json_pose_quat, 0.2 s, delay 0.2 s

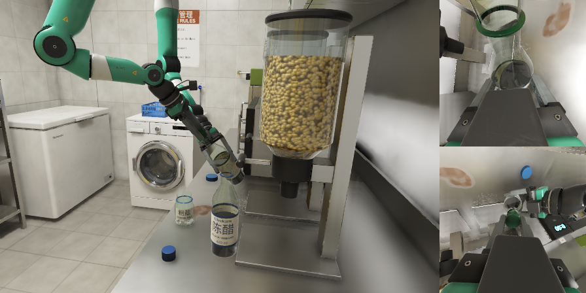R 194 -51 223, 50 40 -77, -9 91 41, 30. L 272 0 105, 61 -45 -66, -78 -18 -60, 65. Base. Camera 405 -916 431, -16 95 -27, 98 17 3
{"right": {"position": [0.194, -0.051, 0.223], "rotation": [0.265, 0.013, 0.940, 0.216], "gripper": 0.030}, "left": {"position": [0.272, 0.000, 0.105], "rotation": [0.058, -0.649, 0.639, -0.409], "gripper": 0.065}, "base": [0.000, 0.000, 0.000]}

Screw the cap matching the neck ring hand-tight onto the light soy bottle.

{"right": {"position": [0.195, -0.050, 0.222], "rotation": [0.265, 0.013, 0.940, 0.215], "gripper": 0.000}, "left": {"position": [0.272, -0.001, 0.107], "rotation": [0.057, -0.648, 0.639, -0.411], "gripper": 0.055}}
